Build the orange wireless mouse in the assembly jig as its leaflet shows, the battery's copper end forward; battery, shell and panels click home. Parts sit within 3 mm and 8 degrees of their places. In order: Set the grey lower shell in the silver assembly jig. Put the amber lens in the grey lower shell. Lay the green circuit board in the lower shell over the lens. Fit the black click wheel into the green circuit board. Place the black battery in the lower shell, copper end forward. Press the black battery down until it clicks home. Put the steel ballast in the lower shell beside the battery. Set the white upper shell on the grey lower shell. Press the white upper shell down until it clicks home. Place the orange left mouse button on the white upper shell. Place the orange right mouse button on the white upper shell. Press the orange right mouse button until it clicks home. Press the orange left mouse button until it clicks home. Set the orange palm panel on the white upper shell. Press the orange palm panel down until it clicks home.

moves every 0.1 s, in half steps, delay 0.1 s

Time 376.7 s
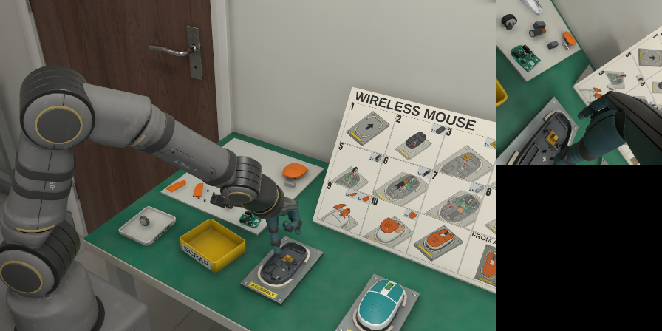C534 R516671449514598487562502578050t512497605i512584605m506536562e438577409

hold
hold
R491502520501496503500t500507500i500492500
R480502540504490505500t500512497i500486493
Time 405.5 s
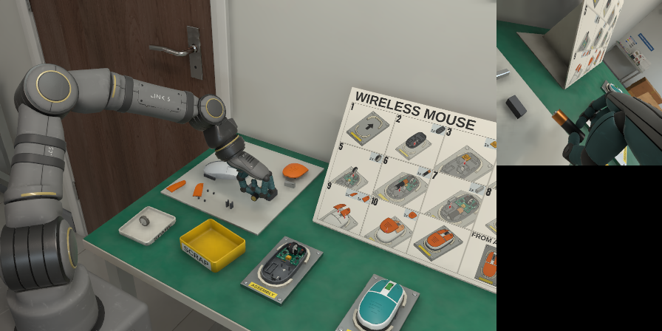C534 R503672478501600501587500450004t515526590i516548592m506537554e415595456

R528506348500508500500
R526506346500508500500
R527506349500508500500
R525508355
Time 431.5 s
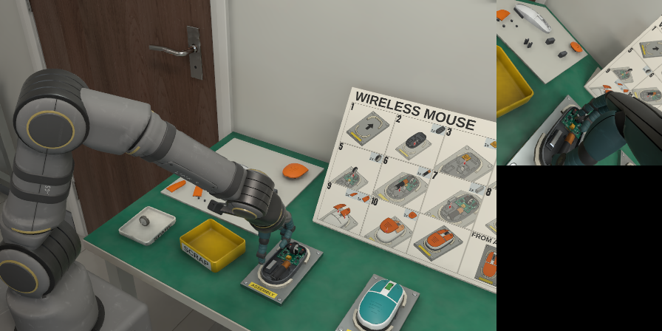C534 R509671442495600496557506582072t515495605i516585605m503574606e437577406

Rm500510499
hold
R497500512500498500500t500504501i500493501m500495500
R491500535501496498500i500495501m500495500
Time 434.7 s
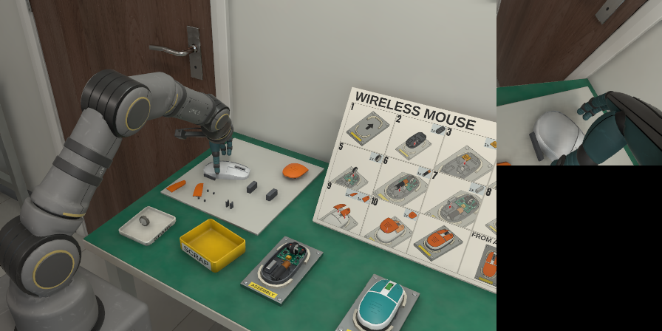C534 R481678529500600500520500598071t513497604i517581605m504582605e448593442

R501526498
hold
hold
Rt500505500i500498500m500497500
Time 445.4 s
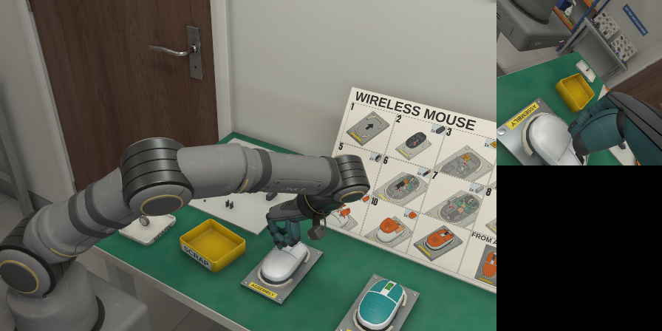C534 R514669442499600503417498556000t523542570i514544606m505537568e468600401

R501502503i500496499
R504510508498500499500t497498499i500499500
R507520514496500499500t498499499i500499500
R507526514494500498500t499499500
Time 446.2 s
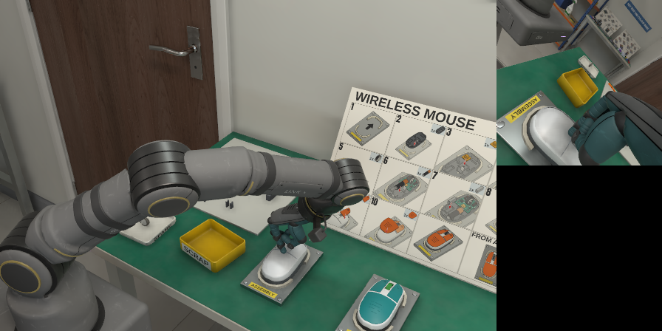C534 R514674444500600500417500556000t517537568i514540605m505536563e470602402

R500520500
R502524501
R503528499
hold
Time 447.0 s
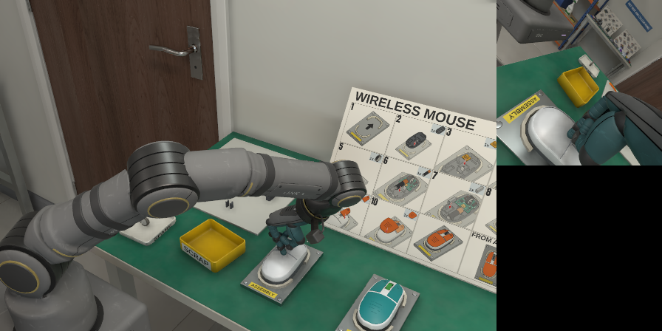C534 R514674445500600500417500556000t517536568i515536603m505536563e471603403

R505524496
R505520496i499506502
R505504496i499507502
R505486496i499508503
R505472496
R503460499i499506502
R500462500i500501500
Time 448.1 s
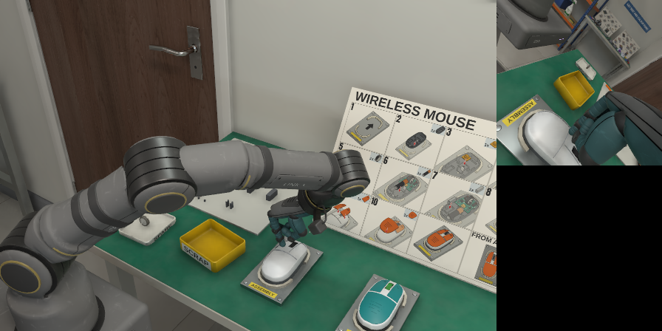C534 R514669444500600500417500556000t517537568i514541605m505536563e469601403

hold
hold
Rt500501506i499508502
Rt499494523i498525504
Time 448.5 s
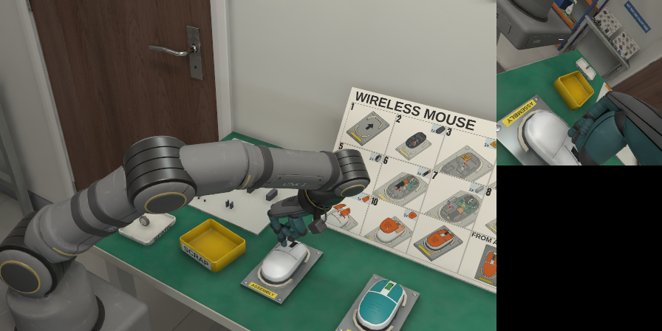C534 R514669444500600500417500556000t517537568i515539604m505536563e469601403

Rt497474536i497541502
Rt496455530i499544498
Rt497458516i500532496
hold
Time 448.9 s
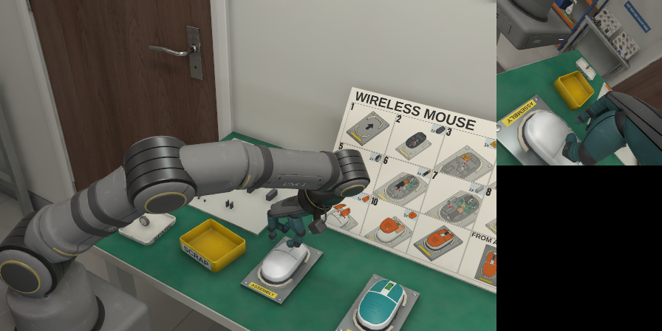C534 R514669444500600500417500556036t514508605i512578607m505536563e469601403

Rt499489498
hold
R499500502500502500500t500504501i500497501
R493500510500512500500t500509498i500491500
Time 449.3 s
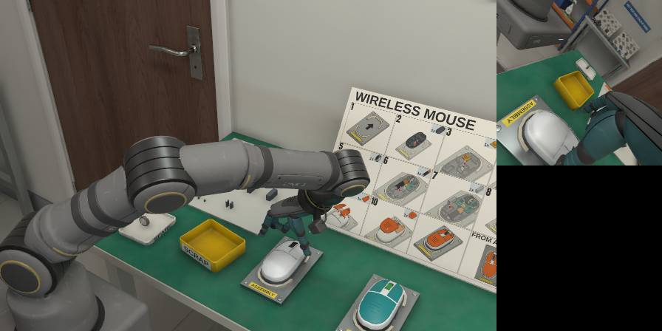C534 R514669444500600500417500556059t513491604i513588604m505536563e469601403

R487502520500524500500t500512494i500488496
R477502535500540500500t500512489i500488491
R468504544500554500500t500511488i500489487
R461506554500564500500t500511491i500490490
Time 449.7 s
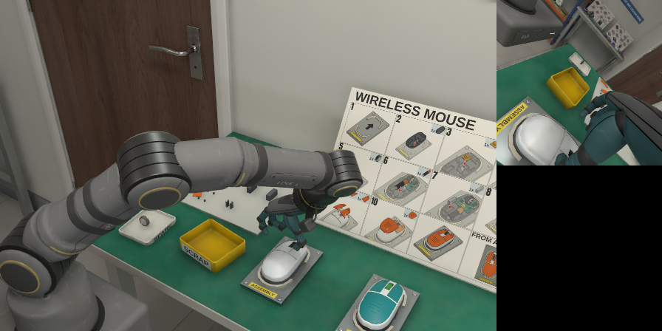C534 R512669448500600500427500568035t513507595i513572597m505536563e466597402

R458508559500570500500t501511495i501490494
R457508560500574500500t500503499i500502500
R456508562502576501500t500504499i501496499m500500498
R454508561502576501500t500503500i500496500m500500499
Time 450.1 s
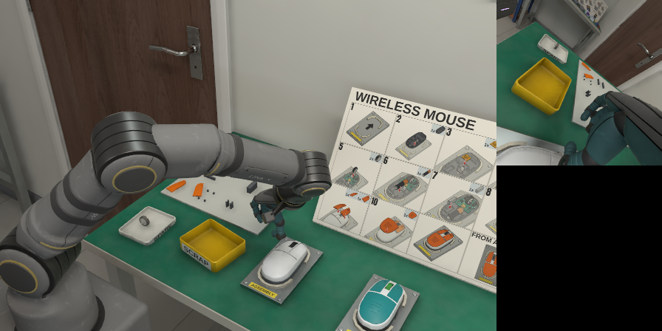C534 R506670456500600499452501588024t514515591i513566592m505536563e460591402

R454508561500576500500t500501499i500496499
R454508561500578500500t500503499i500496499m500500498
R456508562500578500500t500501500i500499500m500500501
R456508562500578500500t500499500i500498500m500500501
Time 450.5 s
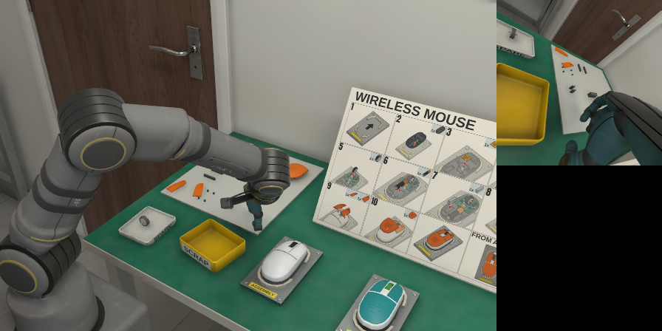C534 R499671465500600500489500599019t513517590i514561591m505536561e450584404

R454508561500576500500t500502499i500496499m500500499
R454508561500576500500t500499500i500499500m500500501
R455508559500574500500t500501500i500501500
R460508555501568498500m500500501
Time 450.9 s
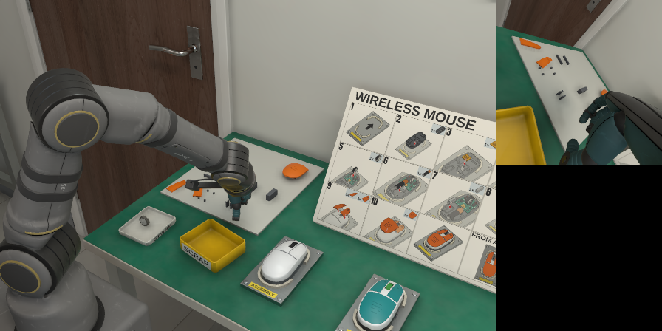C534 R493673474499600500528501596017t513518590i514559591m505536562e441579409

R465506549501560498500
R469506542501554498500
R474504538500546500500
R477502535500540500500
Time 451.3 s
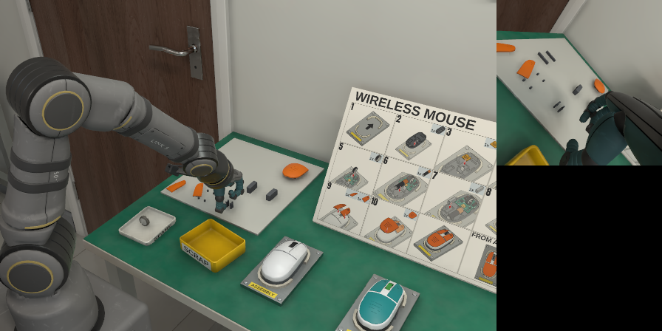C534 R487674481500600499557501582017t513518590i514561591m505536562e433577415

R480500533503536499500
R480500530503534499500
R480500530503534499500e463502538
R477502535500540500500e460504545
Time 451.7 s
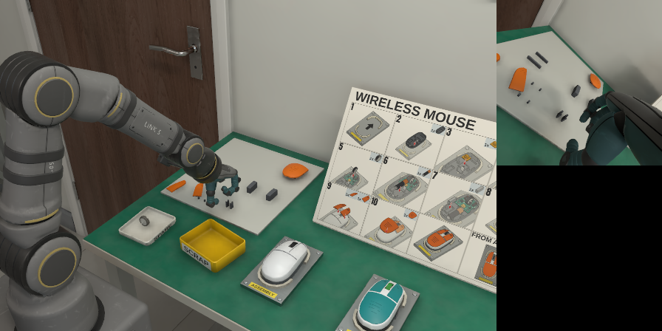C534 R484675485499600500571501570017t513518590i514561591m505536562e428576421

R473502540500548500500
R469502549499558497500
R465502556501568496500
R461502561501574496500
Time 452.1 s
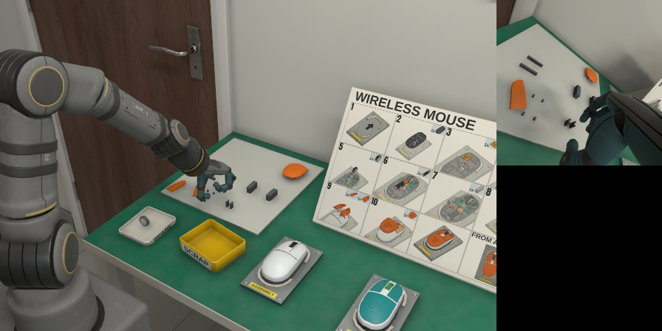C534 R479675492499600499588501548017t513518590i514561591m505536562e420578431

R457504563502576497500
R459504561501574498500
R458506559501570498500
R461508551500560500500
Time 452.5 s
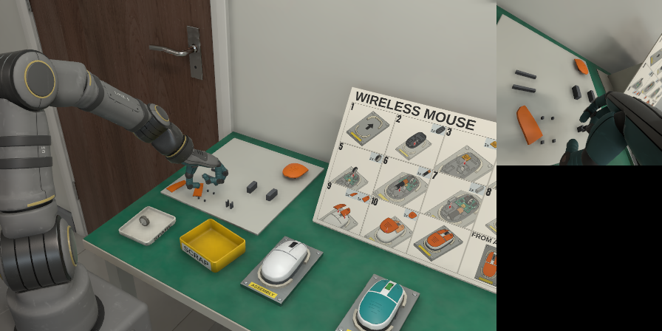C534 R473676501500600500599500512017t513518590i514561591m505536562e413583442

R468508541500550500500
R477506528502534501500
R487502515502520501500
hold
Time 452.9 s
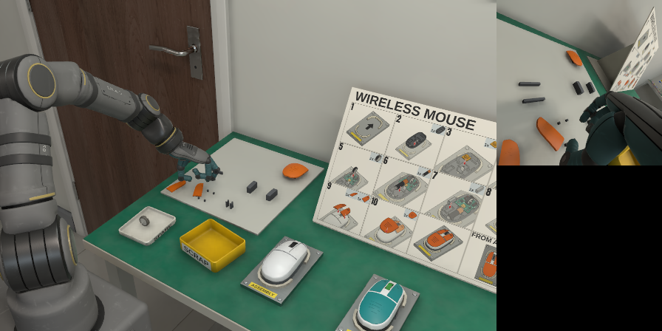C534 R468677506500600500599500490017t513518590i514561591m505536562e410588448

R499500502500504500500
hold
hold
hold
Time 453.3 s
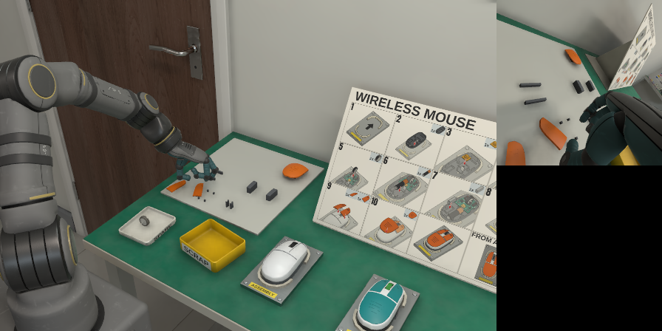C534 R468677506500600500599500488017t513518590i514561591m505536562e410588449

R502518501t500501500
R502536501t500503500i500497500m500500498
R500546500499502502500t500501500i500500501m501500500
R500548500t500503500i500497500m500500499
R500542500t501500500i500499500m500500501
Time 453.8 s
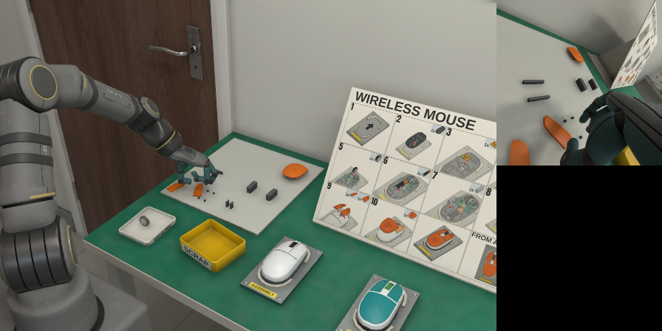C534 R468681507500600500599500488015t513520590i514559591m505537561e409590451

R500536500t500501499i500498499
R500526500t500499500i500501500
Ri500501500
hold
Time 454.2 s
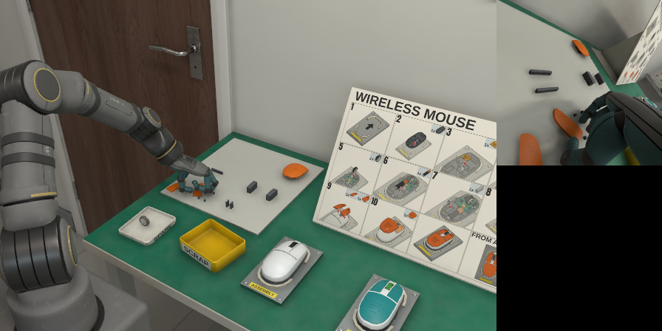C534 R468687507500600500599500487014t514521590i514558591m505536562e409593454

Rt500502501i500498501
Rt501505500i500496501
hold
Ri501495501
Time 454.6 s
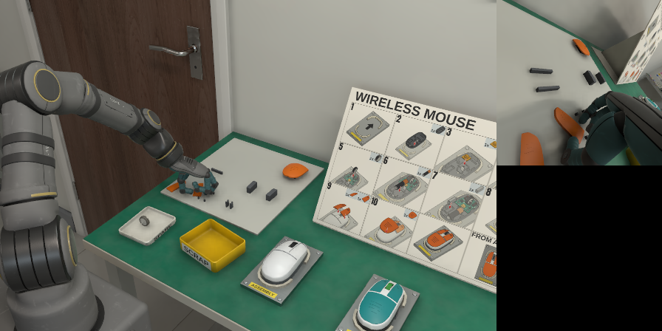C534 R468687507500600500599500487012t514522591i514557591m505536562e409593454

Ri500495500
Rt500501500
Rt500498500i500499500
Rt500500499i501498499m500500499
Rm500500497
R500502500t500502499i500496499
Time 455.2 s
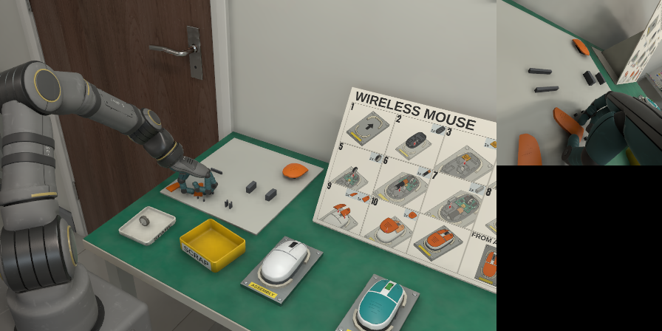C534 R468687507500600500599500487009t514524590i515554591m505536562e409593454

Rm500500497
Ri500497500m500500497
hold
Rm500500498
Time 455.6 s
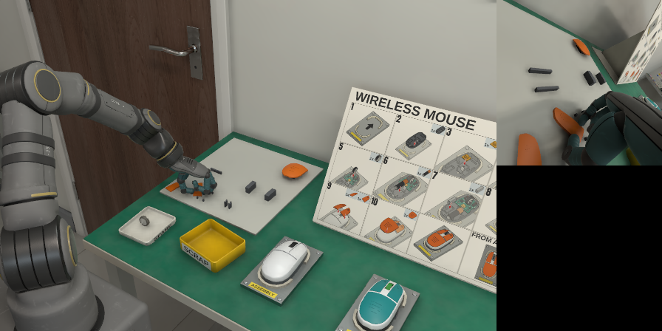C534 R468687507500600500599500487008t514524590i515553591m505537558e409593454

hold
R501500498
R503486499
R503470499
R503454499
R501444498t500503500i500496499m500501499
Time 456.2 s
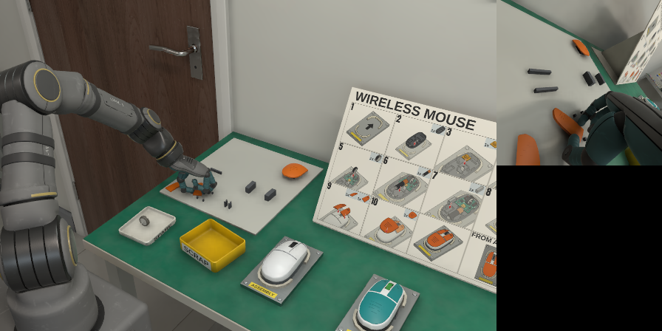C534 R468685507500600500599500487008t515524590i515553592m505537556e409592452

R502442497
R506442494499502497500
R514446483498504496500
R527452467493508493500
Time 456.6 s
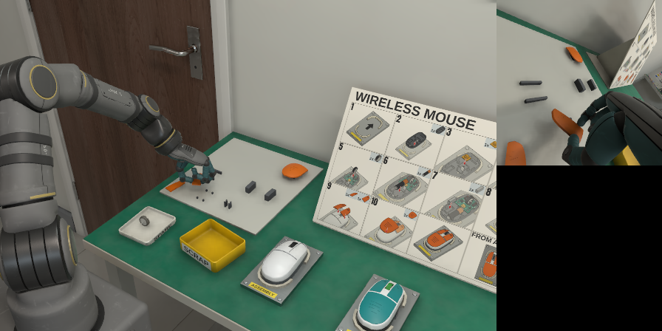C534 R468677506500600500599500487008t514524591i515553592m505538556e410588448

R545466444489514488500
R563478422484520484500
R578488403479526481500
R587492390476530479500
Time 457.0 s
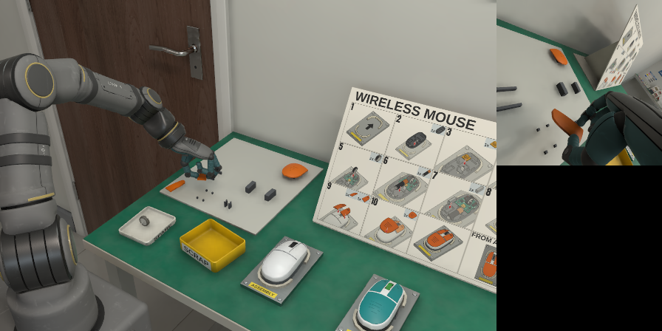C534 R475671498506600494598493480008t514524591i515553592m505538556e410586446

R593494384474532478500
R594494382471534478500
R595494381471534478500
R595494381470536480500
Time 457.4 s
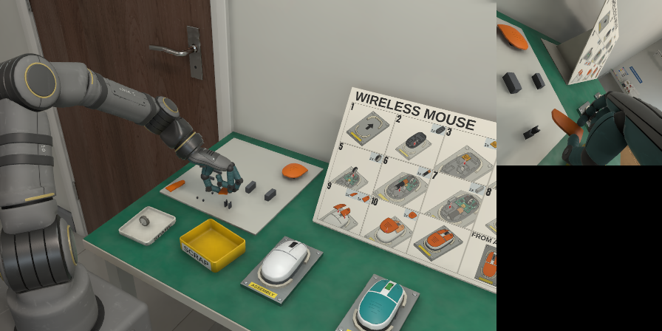C534 R487671483514597482593481468008t514524591i515553592m505538556e411588448

R597494382472536481500
R596494383471536483500
R592498388472534484500
R584502397473532487500
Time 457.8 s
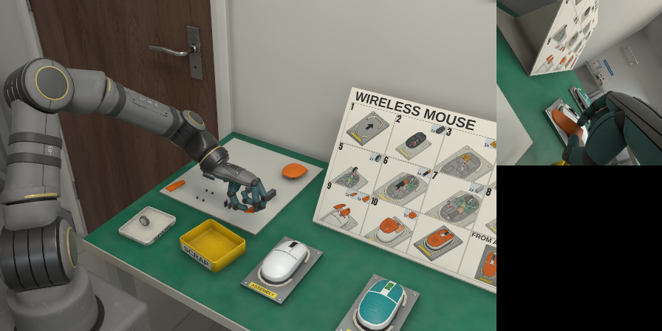C534 R503669463518591463582465454008t514524591i515553592m505538556e417594455

R566512419478526490500
R547522440486518493500
R528522466491510496500
hold
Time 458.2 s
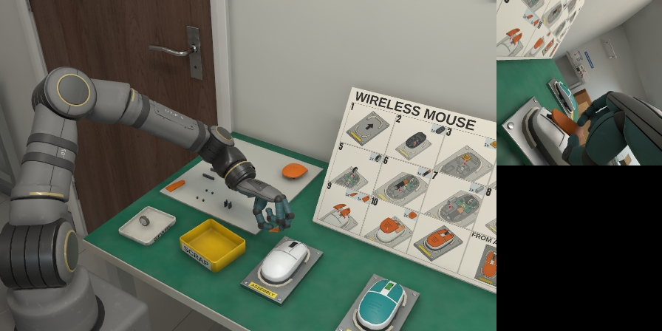C534 R512671452517586451574456449008t514524591i515553592m505538556e422599460

hold
hold
hold
hold
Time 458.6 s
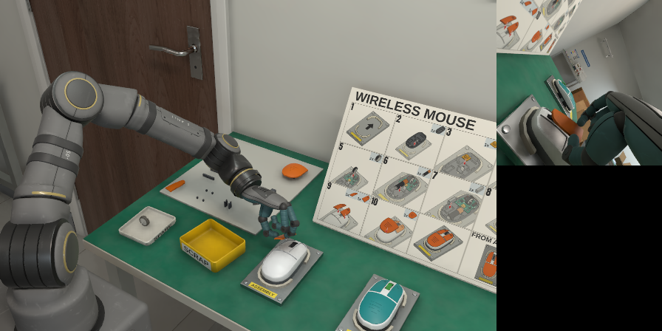C534 R514672450517584449572454448008t514524591i515553592m505538556e423602461

R500508500498498496500
R500514500496496492500
R500522500495494489500
R501524498
R502524501497496493500
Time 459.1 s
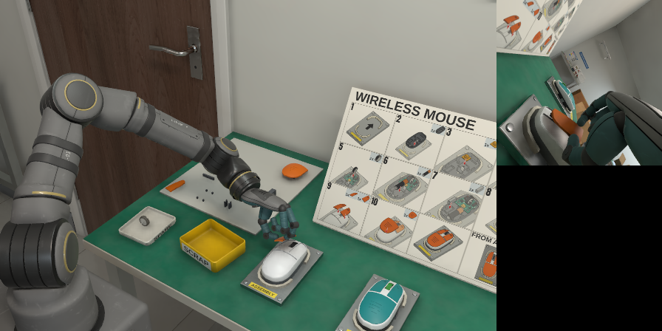C534 R514674450521583448572451450008t514524591i515553592m505538556e422604463

R503520499
R502514501
R500508500
hold
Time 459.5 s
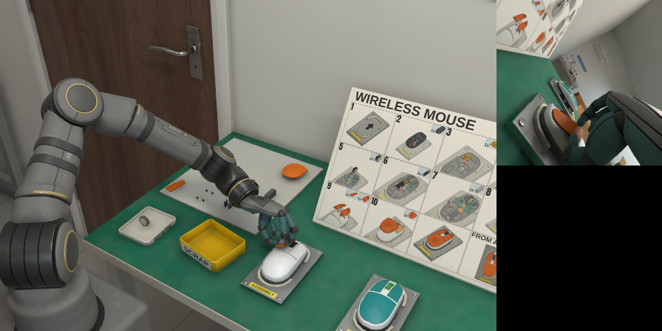C534 R514677450524582448571449452008t514524591i515553592m505538556e422606465

hold
R501502498
hold
Rt500502499i501497498
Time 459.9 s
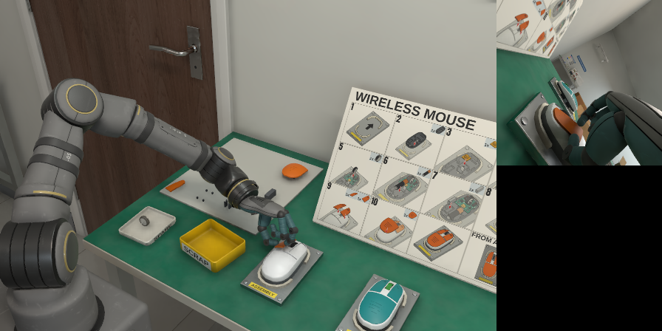C534 R514677450524582448571449452008t515525591i515553592m505538556e421607465

Rt500501500i500499500
Rt500499500i500501500
Rt500498500i500501500
Rt500497501i500502500
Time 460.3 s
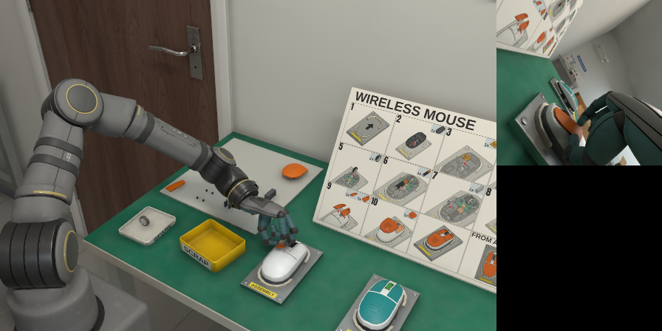C534 R514678450524582448571449452008t514525590i515554593m505538556e421607465

Rt500497501i500503500
Rt500497501
Rt500496501
hold
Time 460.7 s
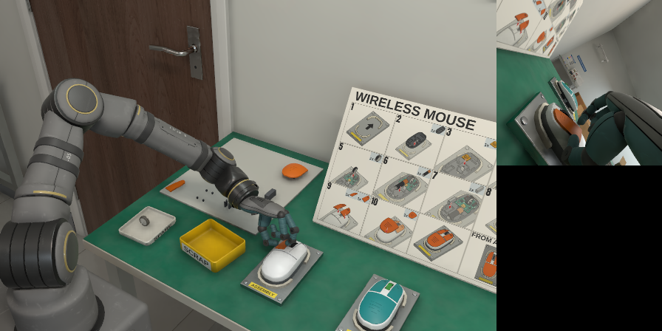C534 R514678450524582448571449452011t514523590i515556592m505538556e422607465

Rt499497501
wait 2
R500480500t499493501i499505500m500500502
R497460505502500501500t499492500i499504499m500499504
R480448523505500503500m500500505
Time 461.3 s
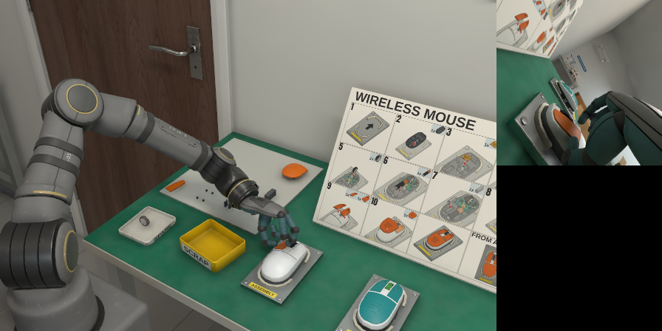C534 R514677450524582448571449452017t513518591i514559593m505537556e421605464

R459450542511502505500t500501500m500499504
R435470567516502508500t501503500m500500503
R419488585521502512500
R407502599524504514500
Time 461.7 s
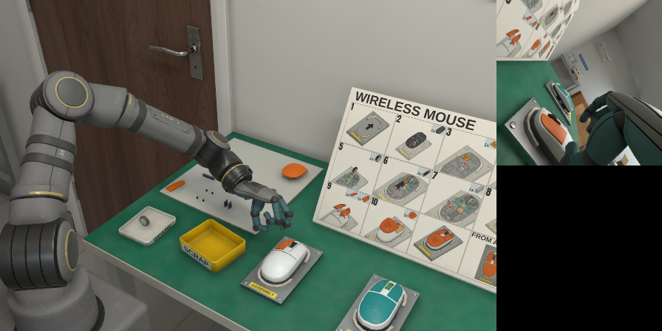C534 R509670454522584451572452450020t513516591i514561592m505537561e418600461

R402508605527504513500t500501500m500500501
R400510606527504513500
R400512606528504512500
R397512606528506512500
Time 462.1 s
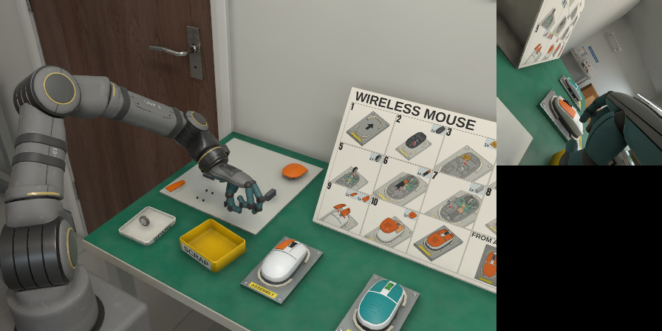C534 R493671472515592464574465442018t514518591i514561592m505537562e413597458

R398512605528506512500
R398512608528506512500
R400512606528506512500
R400514606528506512500
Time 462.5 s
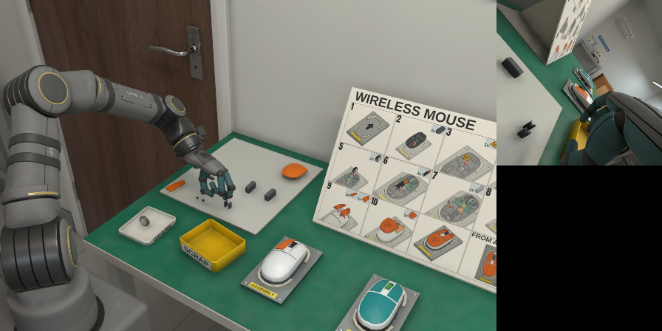C534 R478673488509597477574478436018t514518591i514561592m505537562e410598458

R401512604529508510500
R404512599528508509500
R411512592526508508500
R427510576522506507500
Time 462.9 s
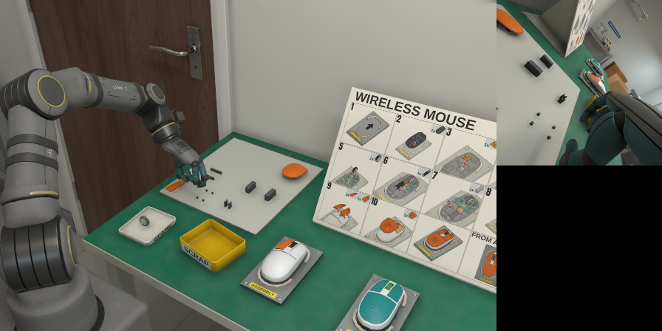C534 R464675502504599489572490432018t514518591i514561592m505537562e408600459

R444508558517504507500
R465504537511504505500
hold
R493500507
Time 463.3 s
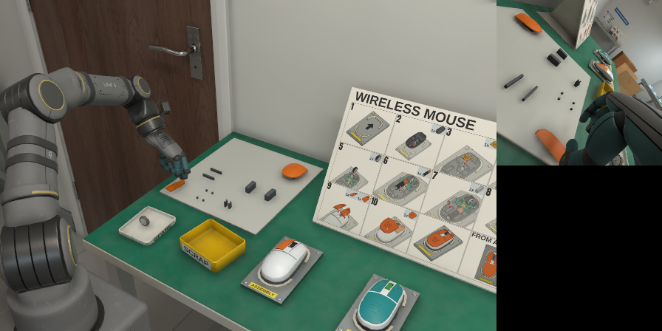C534 R454677512501600499571499429018t514518591i514561592m505537562e407602461

hold
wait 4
R504498498
hold
hold
